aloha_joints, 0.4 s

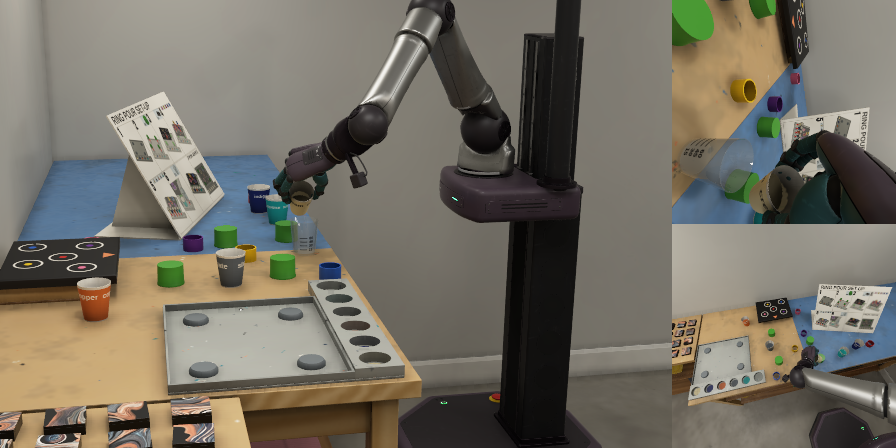R joints -36 40 12 86 113 -73 -117, 534 229 953, -1 -68 -73, 100 0 -1, 41, tips 16 18 125, 23 74 125, 6 74 126, -10 42 57, -22 41 52. Torso joints 629. Base. Camera 816 2135 1399, -18 -95 -25, -98 18 1
[-0.633, 0.691, 0.215, 1.495, 1.979, -1.277, -2.045, 0.43, 0.016, 0.018, 0.125, 0.023, 0.074, 0.125, 0.006, 0.074, 0.126, -0.010, 0.042, 0.057, -0.022, 0.041, 0.052, 0.629, 0.000, 0.000, 0.000]

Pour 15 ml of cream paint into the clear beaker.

[-0.719, 0.817, 0.175, 1.398, 1.916, -1.433, -2.097, 0.27, 0.016, 0.024, 0.124, 0.024, 0.071, 0.124, 0.006, 0.071, 0.124, -0.011, 0.043, 0.057, -0.021, 0.041, 0.053, 0.629, 0.000, 0.000, 0.000]
